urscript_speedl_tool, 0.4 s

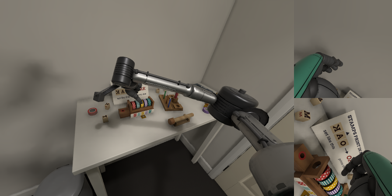R -13 280 414, 49 83 25, -44 0 90, 29, tips 14 16 125, 15 77 126, 7 43 70, -10 41 61, -22 40 55. L -214 -28 185, 49 31 82, 87 -9 -48, 96, tips 15 12 123, 21 -106 124, 4 -106 125, -13 -107 122, -28 -104 102. Base. Head -25 21. Camera 385, 6 55 83, 99 -11 0

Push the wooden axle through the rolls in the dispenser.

speedl(in_tool([-0.138, -0.155, 0.072, 0.00, 0.51, 0.01]), a=5) # right
rq_move(177) # right
set_thumb([0.000, 0.000, 0.000]) # right
set_index([0.000, 0.000, 0.000]) # right
set_middle([0.000, 0.001, 0.002]) # right
set_ring([0.000, 0.000, 0.003]) # right
set_little([0.000, 0.000, 0.000]) # right
speedl(in_tool([0.000, 0.000, 0.000, 0.00, 0.00, 0.00]), a=5) # left
rq_move(0) # left
set_thumb([0.000, 0.000, 0.000]) # left
set_index([0.000, 0.000, 0.000]) # left
set_middle([0.000, 0.000, 0.000]) # left
set_ring([0.000, 0.000, 0.000]) # left
set_little([0.000, 0.000, 0.000]) # left
set_base([0.000, 0.000, 0.000])
set_head([0.00, 0.00])
